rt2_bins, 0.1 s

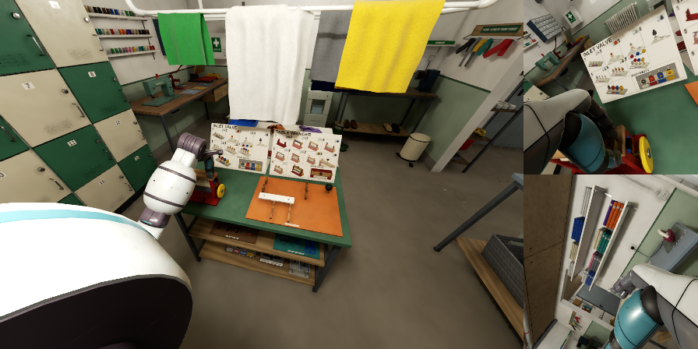R 396 -562 411, 91 39 15, 39 -92 3, 119, tips 21 -14 152, 30 130 154, 6 130 155. L 527 683 199, -1 1 -100, -67 -74 0, 17, tips 22 -38 153, 31 -76 155, 6 -76 154. Base. Head 37 39. Camera 134 52 749, 62 47 -63, 61 -79 0

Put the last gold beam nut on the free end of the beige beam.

0 128 128 128 128 128 128 0 128 128 128 128 128 128 128 128 128 128 128 128 128 128 128 249 128 128 128 128 128 128 128 128 128 128 128 128 128 128
